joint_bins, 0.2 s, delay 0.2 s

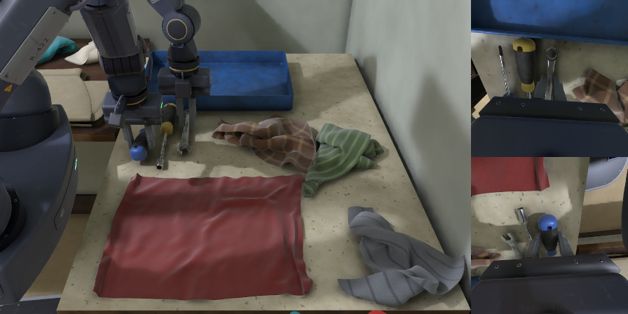R joints -39 59 16 107 -47 29 10, 296 155 30, 3 20 -98, -99 14 0, 33. L joints 7 34 -3 117 -30 30 -81, 396 243 23, -1 -7 -100, 99 -12 -1, 12. Torso joints 489. Base. Camera 398 -712 611, 9 80 -59, 99 -11 0

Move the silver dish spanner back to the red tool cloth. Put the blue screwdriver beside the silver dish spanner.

137 117 134 138 127 131 126 58 120 123 130 129 130 134 134 19 129 128 128 128
